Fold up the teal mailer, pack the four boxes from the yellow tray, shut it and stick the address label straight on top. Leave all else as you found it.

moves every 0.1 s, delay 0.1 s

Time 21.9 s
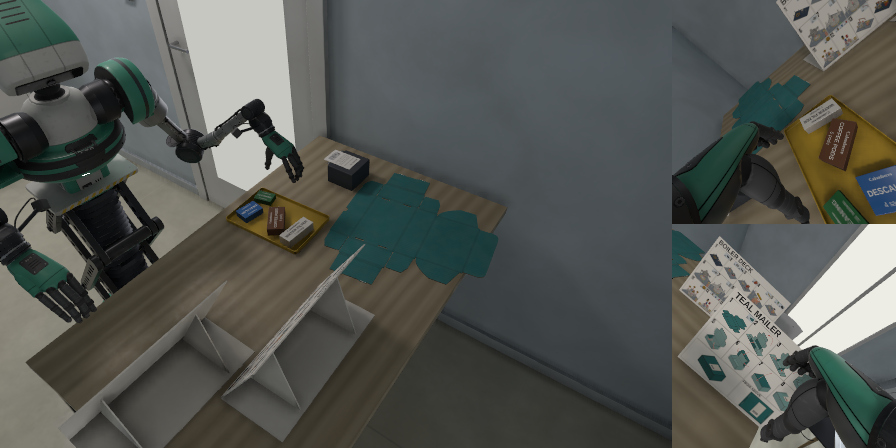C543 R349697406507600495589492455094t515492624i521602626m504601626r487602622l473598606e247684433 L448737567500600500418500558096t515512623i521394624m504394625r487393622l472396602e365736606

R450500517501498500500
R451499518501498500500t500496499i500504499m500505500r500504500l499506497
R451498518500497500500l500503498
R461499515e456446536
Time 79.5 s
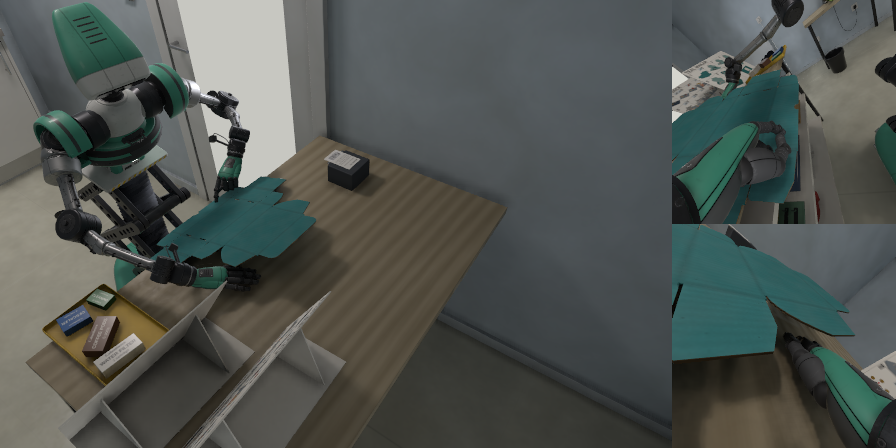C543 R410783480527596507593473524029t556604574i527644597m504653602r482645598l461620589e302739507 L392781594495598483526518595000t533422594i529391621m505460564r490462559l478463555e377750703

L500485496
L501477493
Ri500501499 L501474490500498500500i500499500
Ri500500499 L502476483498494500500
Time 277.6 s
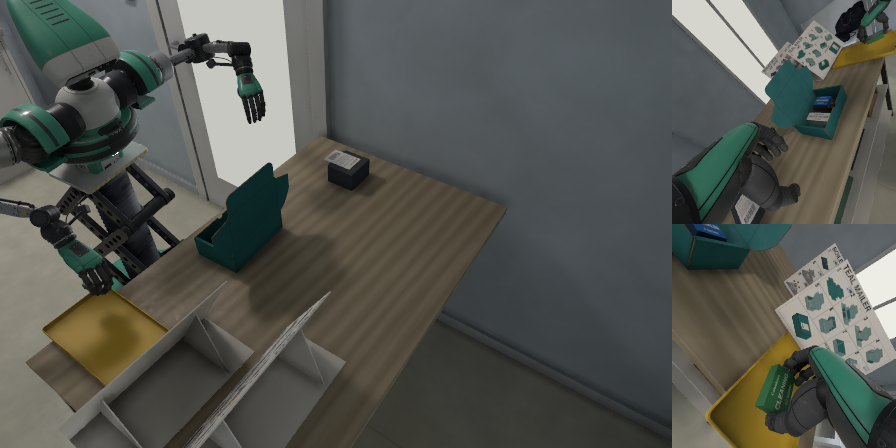C543 R327750461491598481592501461060t515509624i522583626m504584626r488577622l473579609e228675486 L421707608506598483469518594050t514485624i521421625m504420625r487420622l473418609e363689702

R515498512500501500500
R530497524500502500500
R539496532500502500500
R541496533500502500500
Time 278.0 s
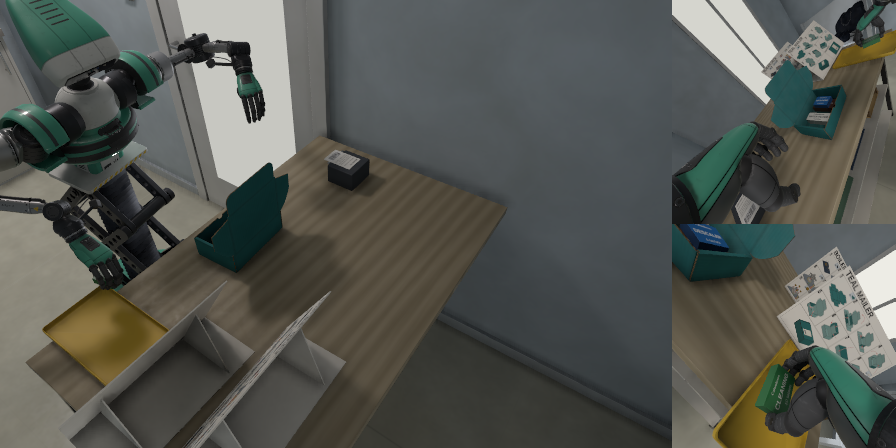C543 R337750469491598481591501459060t515509624i522583626m504584626r488577622l473579609e236682479 L421707608506598483469518594050t514485624i521421625m504420625r487420622l473418609e363689702

R540496532500502499500
R539496532500502499500
R539496532
R540496532500502500500
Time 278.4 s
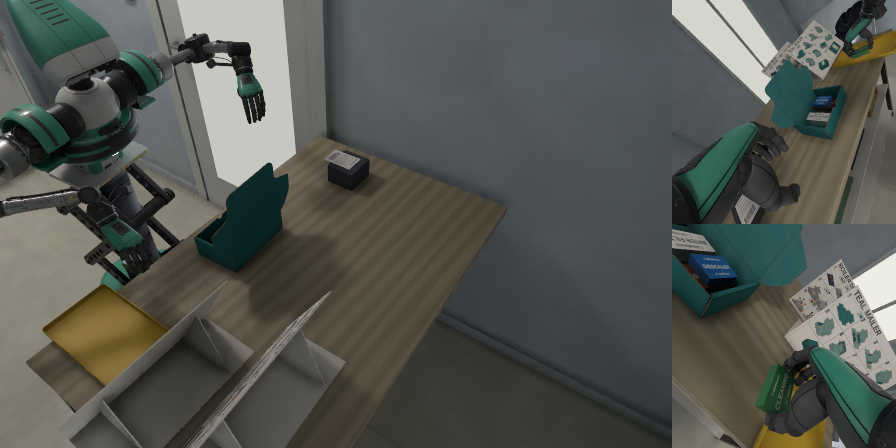C543 R354748482491598481590500457060t515509624i522583626m504584626r488577622l473579609e255694472 L421707608506598483469518594050t514485624i521421625m504420625r487420622l473418609e363689702

R540496532500502500500e557524496
R539496532500502500500t502518499m499492499
R539496532500502500500
R539497532500502500500
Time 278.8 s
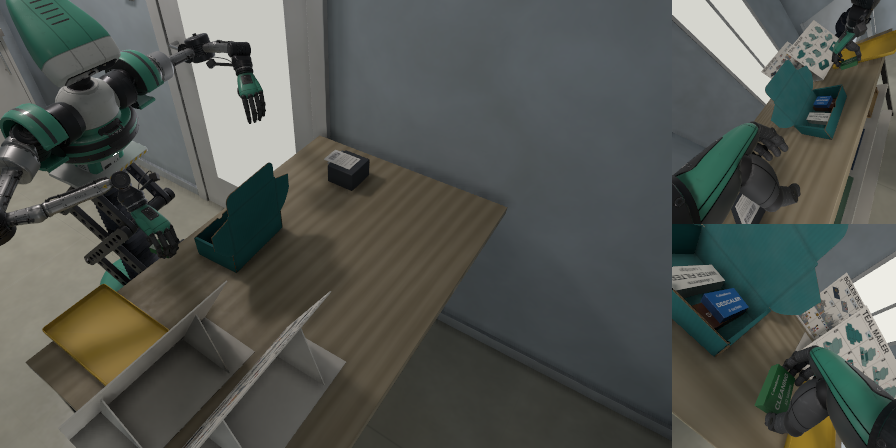C543 R370747494490598482589501454060t516509625i521583625m503584626r488577622l473579609e279704471 L421707608506598484469518594050t514485624i521421625m504420625r487420622l473418609e363688702

R539496532
R539496532500502499500
R539496532e550505520
R539496532499502500500e549501523
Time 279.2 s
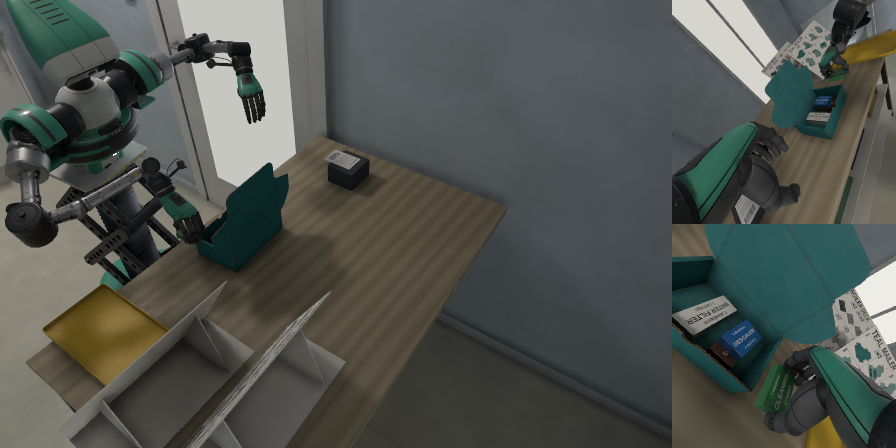C543 R386745507490598482587501451060t516509625i521583625m503583626r488577622l473579609e301708478 L421707608506598484469518594050t514485624i521421625m504420625r487420622l473418609e363688702

R539495532499502500500e547500526
R538496532500502499500t499518498e543500529
R538496532500502499500e540498531
R539496532500502499500
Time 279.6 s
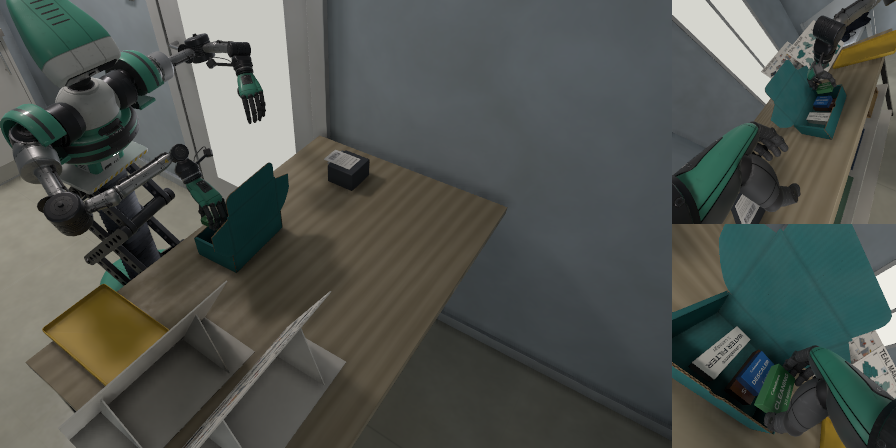C543 R405744522489598482586501448060t516509624i521583625m503584626r488577622l473579609e319708489 L421707608506598483469518594050t514485624i521421625m504420625r487420622l473418609e363689702

R538498532
R536502529500501499500
R526515521500501499500
R516528512
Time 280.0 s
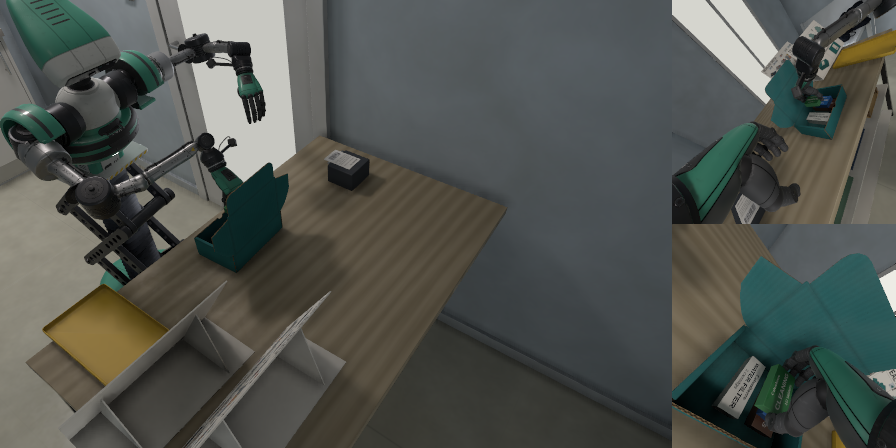C543 R418747532488598482585501447060t515509624i521583625m503584626r488577622l473579609e332707503 L421707608506598483469518594050t514485624i521421625m504420625r487420622l473418609e363689702

R506535504
R501534501e498511503
R500526499
R500518499
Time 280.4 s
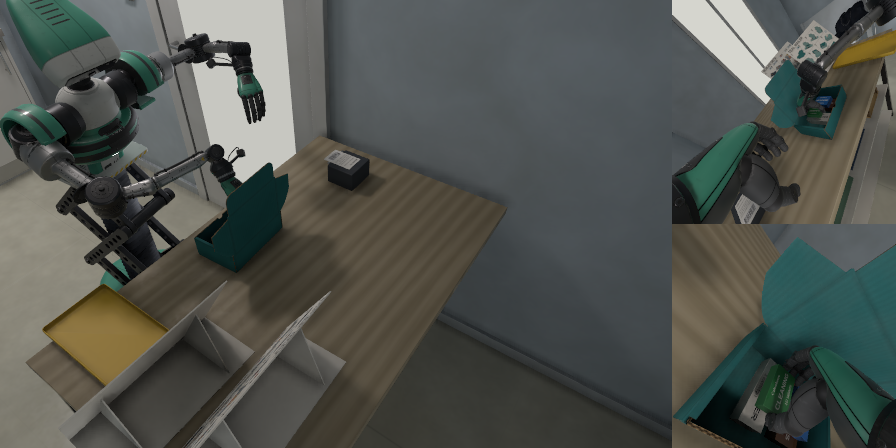C543 R419759532489598482585500447060t515509624i521583625m503584626r488577622l473579609e332712506 L421707608506598483469518594050t514485624i521421625m504420625r487420622l473418609e363689702

R500512500
R499509500
R499505500
hold
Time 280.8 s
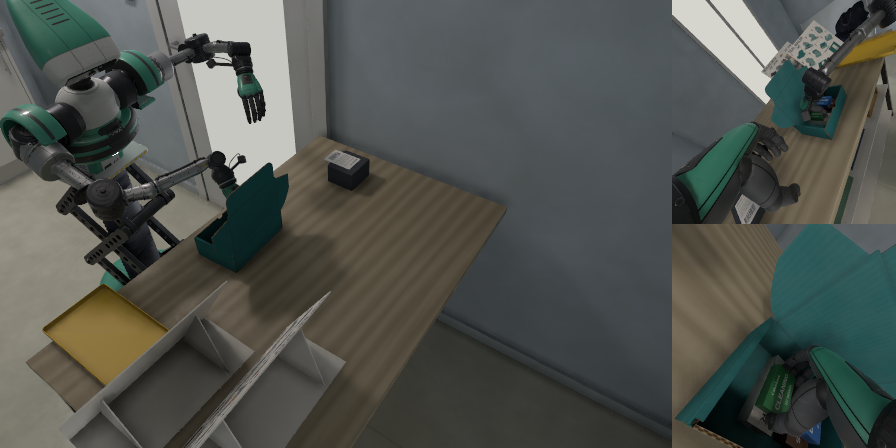C543 R419763532489598482585500447060t515509624i521583625m503584626r488577622l473579609e331713506 L421707608506598483469518594050t514485624i521421625m504420625r487420622l473418609e363689702

hold
Rt500513499i500493499m501494499
Rt500504500i500498500m500498500
Rt500499500i500501500m500501500r500501500l500501500
Rt500499500i500501500r500502500l500502500
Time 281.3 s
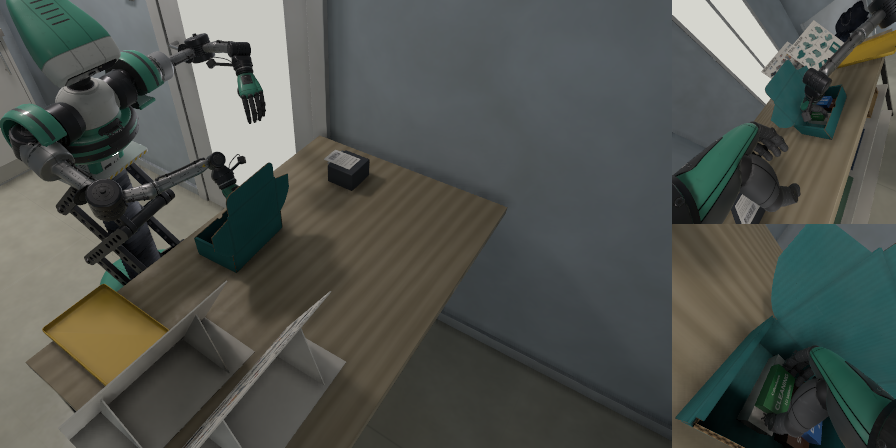C543 R419763532489598482585500447061t515507624i521583625m504584626r488577622l473579609e331713506 L421707608506598483469518594050t514485624i521421625m504420625r487420622l473418609e363689702

Rt500499500i500502500m500502500r500503500l500503500
Rt500498500i500502500m500503500r500503500l500503500
Rt500495500i500506500m500506500r500507500l500507500
Rt500495500i500507500m500506500r500514500l500512498
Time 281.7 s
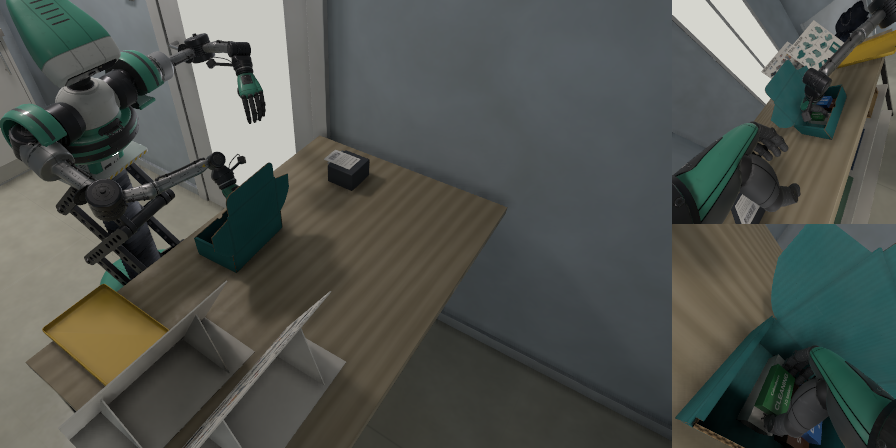C543 R419763532489598482585500447068t515504624i521587625m503588626r488581622l473584609e331713506 L421707608506598483469518594050t514485624i521421625m504420625r487420622l473418609e363689702

Rr500512500
hold
R500498500
R500491500
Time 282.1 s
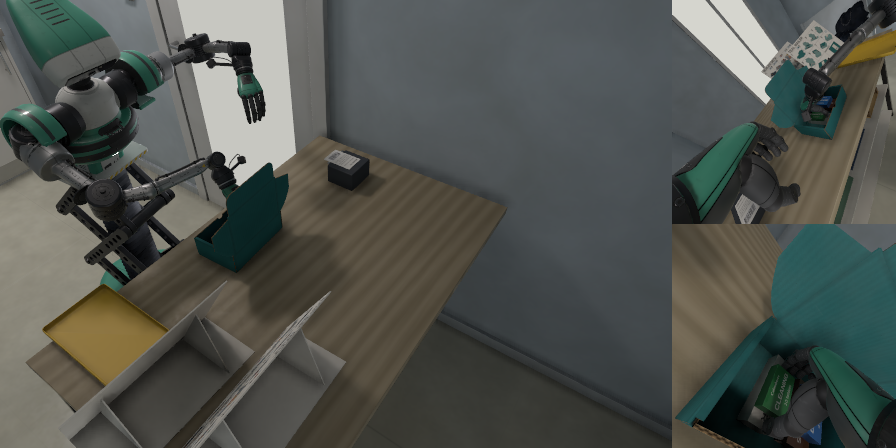C543 R419763532489598482585500447076t515501624i521592625m503592626r488593622l473594607e331713506 L421707608506598483469518594050t514485624i521421625m504420625r487420622l473418609e363689702

R500482500t500501500
R498474500
R495470501
R492463501500500499500
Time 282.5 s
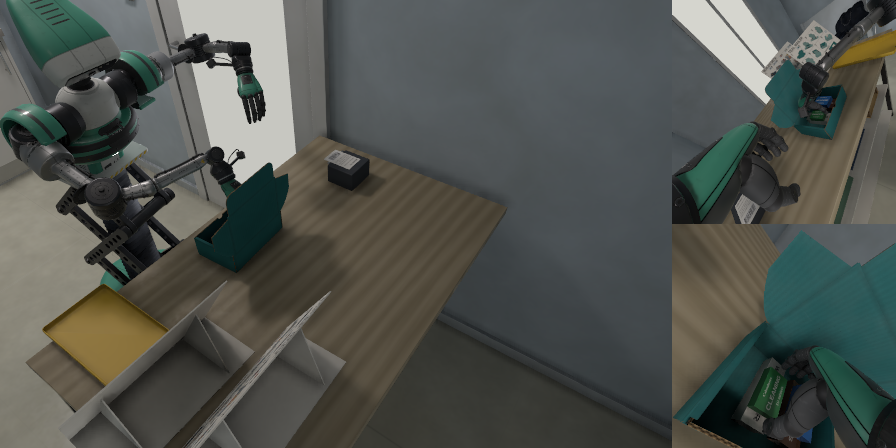C543 R418753533489598482585500447076t515501624i521592625m503592626r488593622l473594607e332710505 L421707608506598483469518594050t514485624i521421625m504420625r487420622l473418609e363689702

R489458500500500498500t500501500r500499500l500500501e498484489
R488454497498499493500i500499500l500498501e494483483
R489453494497497488500i499500500l500499501 L500501499t501503500i500497500m500498500r500498500l500498500
R489456491497496485500i500499500m501499500 L500507494499501500500
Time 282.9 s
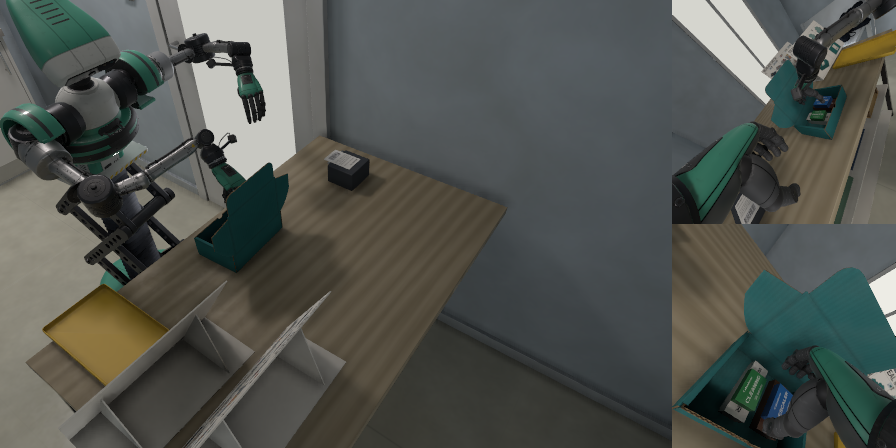C543 R414735532499598480585490449075t515502624i521592625m503592626r488592622l473593608e329704498 L421708608506598483469518594051t515486624i521420625m504420625r487419622l473417609e363689702

R490458489497495483500t500501500i500499500r500499500 L500512487498502500500l500498500
R491460489497495483500t500505500i500498500 L499516484498503500500t500504500i500497500m500497500r500496500l500497500
R492461489497495483500t500501500m500498500r500499500l500499500e480491478 L499518484498504499500t500502500i500498500r500497500e508514494
R492460488497494483500t500504500i500497500e479490478 L500518484498504499500t500505500i500496500m500495500r500495500e507515492
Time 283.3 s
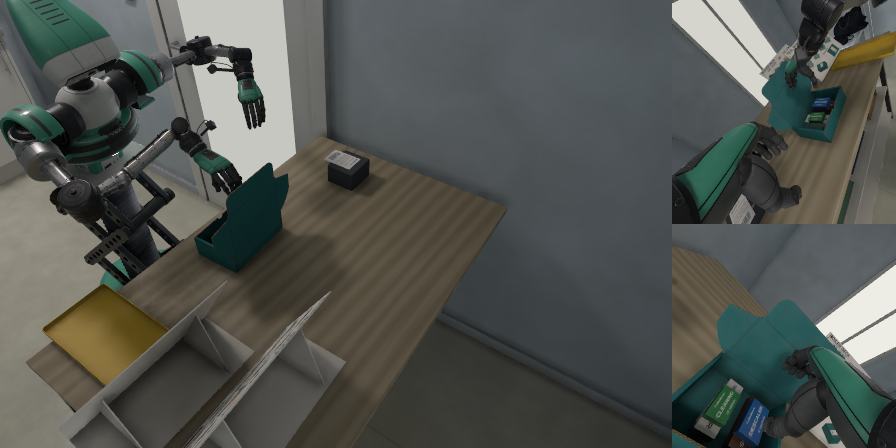C543 R411720528521595477584470455071t515505624i521591625m504591626r488591622l473593608e321701489 L421713603505598481472520594057t515489624i521417625m504417625r487416622l473414609e366693700

R494460487497494483500t500499500i500499500r500499500l500499500e477492479 L500517484498504499500t500502500i500498500m500498500r501499500l500499500
R500461483498494484500e479493483 L500516484498503499500t500505500i500495500m500495500r501495500l500498500
R509464478499494487500 L500517484498503499500t500502500i500499500m500499500r500499500l500498500
R521473475500496493500 L500518484497504500500t500506500i500494500m500494500r500494500l500494499
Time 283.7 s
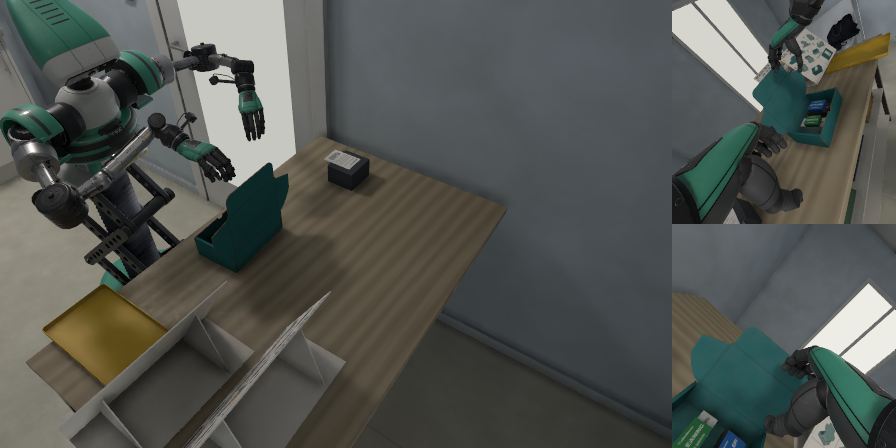C543 R412702520547585476577448464070t515504624i521589625m504590626r488591622l473592608e312698482 L421721595505597478478523595067t515494624i521412625m504412625r488412622l472411609e369698697

R531485475502498499500 L500517484497504500500t500501500i500499500m500499500r500499500l500498500
R535496477502499503500 L501518485498503500500t500506500i500494500m500494500r500494500l500495498
R534503479502500503500 L501518484498503499500t500501500i500499500m500499500r500499500l500499500
R525513485501500502500e508500506 L500517484497504499500t500507500i500494500m500494500r500494500l500494498
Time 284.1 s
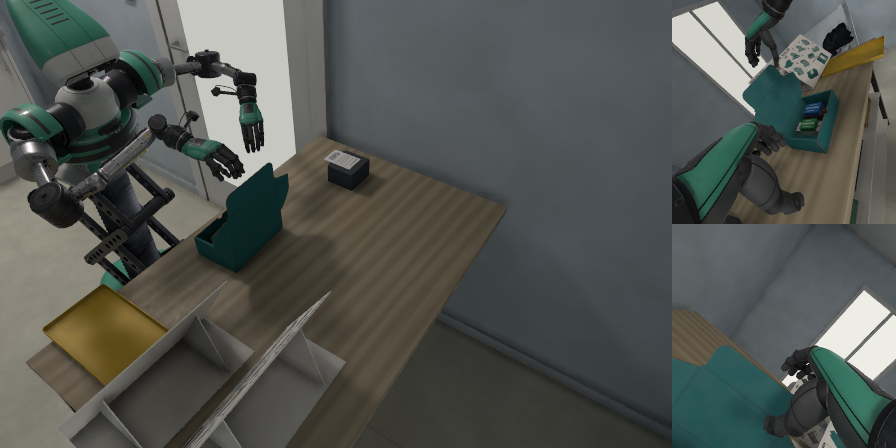C543 R425699510546586479579450464070t515504624i521589625m504590626r488591622l473592608e316697484 L421728588504596474483526595076t515498624i521408625m504408625r488407622l472406607e372704693

R516522490501500502500e503504503 L499516484497504499500t500501500i500499500m500499500r500499500l500499500
R509527494e500508501 L499516484498503499500t500506500i500494500m500494500r500494500l500495498
R507528496 L500517483498503500500t500501500i500499500m500498500r500498499l500499499
R506528496 L500517483498504500500t500507500i500494500m500493500r500493499l500495497
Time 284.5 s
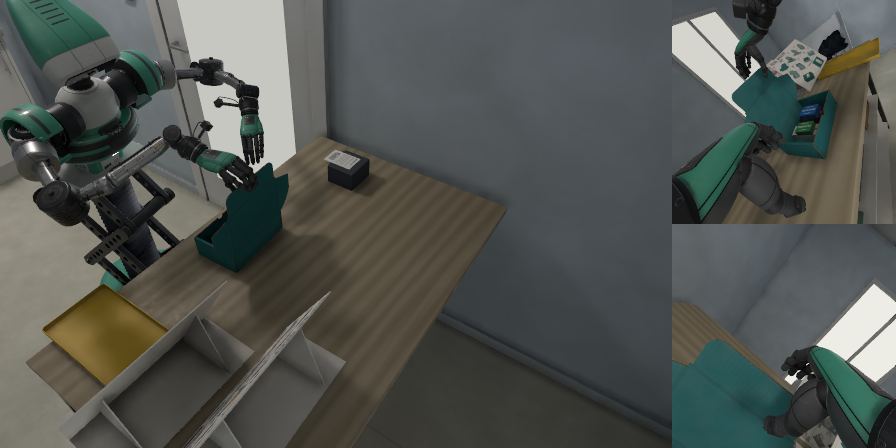C543 R430709507544588480580452464070t515504624i521589625m504590626r488591622l473592608e316699485 L420735582503596471488530595086t515503624i521403625m504403625r488402622l473403606e374710689

R505526497 L500518484497504500500t500502500i500499500m500498500r500499500l499498499
R503517498500500501500 L500518484497504499500t500506499i500496500m500494500r500494500l499494497
L500520483498503499500t500502500m500498500r500498500
L501522483498502500500t500505499i500494499m500494500r500494500l499494497
